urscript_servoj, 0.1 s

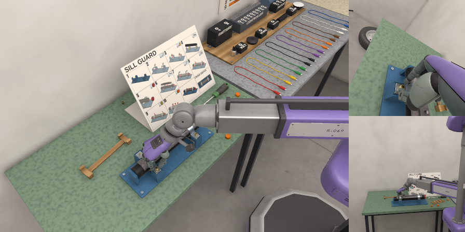R joints -37 87 152 20 -55 -34, 592 484 85, -1 0 -100, 44 90 0, 0, tips 18 35 120, 15 64 122, 7 33 73, -8 28 66, -17 31 59. Torso joints 668. Base. Camera 198 811 929, 45 -48 -75, -75 -66 -2
servoj([-0.6375, 1.5220, 0.152, 0.3474, -0.9648, -0.5893])
rq_move(255)
set_thumb([0.018, 0.035, 0.120])
set_index([0.015, 0.064, 0.122])
set_middle([0.007, 0.033, 0.073])
set_ring([-0.008, 0.028, 0.066])
set_little([-0.017, 0.031, 0.059])
set_torso([0.668])
set_base([0.000, 0.000, 0.0000])

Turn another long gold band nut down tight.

servoj([-0.6364, 1.5344, 0.152, 0.3455, -0.9778, -0.5856])
rq_move(231)
set_thumb([0.016, 0.028, 0.122])
set_index([0.015, 0.068, 0.123])
set_middle([0.007, 0.035, 0.082])
set_ring([-0.009, 0.030, 0.074])
set_little([-0.017, 0.031, 0.066])
